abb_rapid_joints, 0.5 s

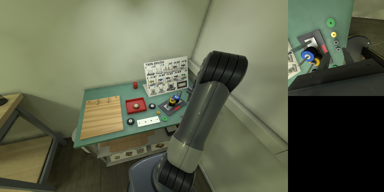R joints 44 39 81 0 60 27, 406 -331 957, 0 1 -100, -94 -33 0, 42. Torso joints 516. Base. Head -16 46. Camera 18 130 1543, 67 -19 -72, -28 -96 0
MoveAbsJ [43.9,38.6,81.4,0.3,60.3,26.8], vmax, fine, tool0;
g_MoveTo 42.5;
Set_torso [516.5];
Set_base [0.0,0.0,0.0];
Set_head [-16.0,46.0];

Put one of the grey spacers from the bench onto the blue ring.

MoveAbsJ [43.8,43.6,83.6,0.2,53.2,27.1], vmax, fine, tool0;
Set_head [-16.1,45.9];
